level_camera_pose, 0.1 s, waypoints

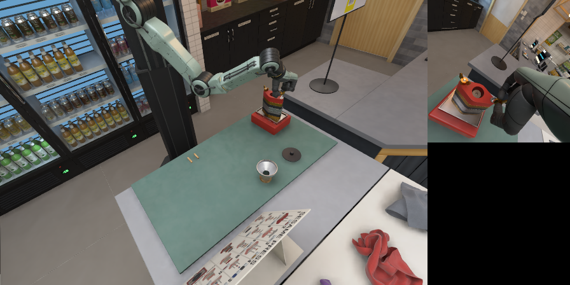R 266 608 869, 2 100 2, 80 -3 60, 4, tips 22 38 128, 25 68 131, 8 54 76, -13 51 67. Base. Camera 1685, -7 72 69, 100 10 0
R567652467502600502580497560004t500500500i500500500m500500500r500500500 B500500500

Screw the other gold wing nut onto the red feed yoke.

R568652469503600502578496563000t500504498i501493496m500499500r500499501 B500500499
